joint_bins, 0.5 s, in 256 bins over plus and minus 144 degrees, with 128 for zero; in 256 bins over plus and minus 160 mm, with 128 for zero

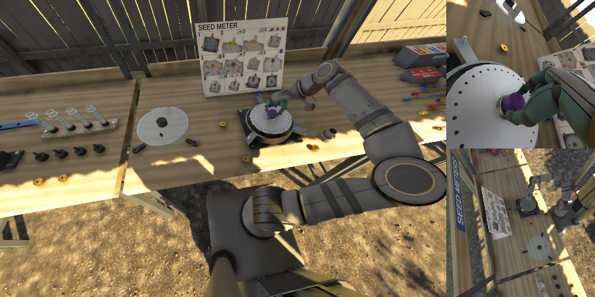R joints 103 55 100 102 -22 68 -57, 411 -130 83, 2 2 -100, 60 80 3, 17, tips 12 19 104, 14 58 105, 5 37 53. Torso joints 412. Base. Head -10 58. Camera 6 146 520, 52 -9 -85, -17 -98 0

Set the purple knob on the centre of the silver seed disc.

128 128 128 128 128 128 128 67 126 114 131 127 141 130 128 128 128 128 128 128 128 128 128
